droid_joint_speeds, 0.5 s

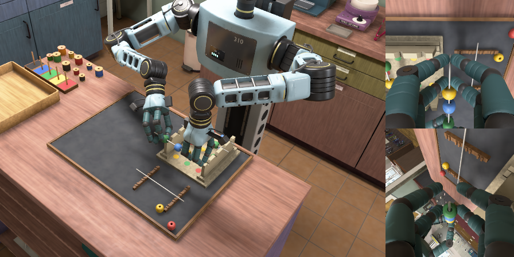R joints 59 36 -64 118 -136 56 61, 520 28 131, 57 60 -56, -71 0 -71, 17, tips 19 -17 131, 19 17 131, -19 17 131, -19 -17 131. L joints 118 34 -115 89 -69 84 48, 516 173 143, 0 5 -100, 100 0 0, 0, tips 19 8 131, 19 -8 131, -19 -8 130, -19 8 131. Torso joints 686. Base. Camera 1174 576 949, -62 -41 -67, -61 79 8

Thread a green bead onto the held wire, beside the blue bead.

[0.00, -0.03, -0.01, -0.02, -0.02, 0.01, 0.01, 0.84, 0.000, 0.000, 0.000, 0.000, 0.000, 0.000, 0.000, 0.000, 0.000, 0.000, 0.000, 0.000, 0.00, 0.00, 0.00, 0.00, 0.00, 0.00, 0.00, 1.00, 0.000, 0.000, 0.000, 0.000, 0.000, 0.000, 0.000, 0.000, 0.000, 0.000, 0.000, 0.000, 0.000, 0.000, 0.000, 0.000]
